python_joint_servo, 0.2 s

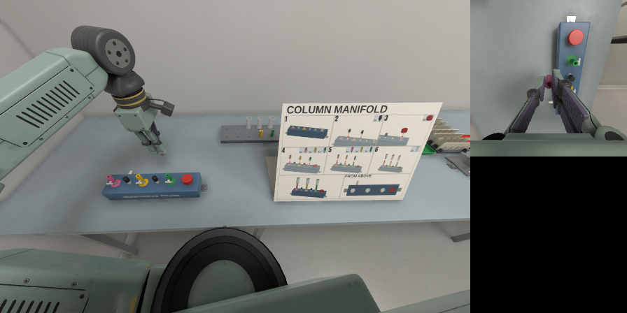R joints -84 107 66 114 64 103 62, 592 155 149, 0 -1 -100, -99 15 0, 11. Torso joints 600. Base. Head -10 50. Camera 232 -14 486, 64 -11 -76, -18 -98 0
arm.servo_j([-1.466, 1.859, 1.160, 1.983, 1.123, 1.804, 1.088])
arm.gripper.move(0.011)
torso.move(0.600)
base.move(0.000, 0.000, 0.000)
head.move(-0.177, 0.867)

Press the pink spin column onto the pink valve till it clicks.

arm.servo_j([-1.582, 1.877, 1.185, 1.933, 1.133, 1.802, 1.258])
arm.gripper.move(0.000)
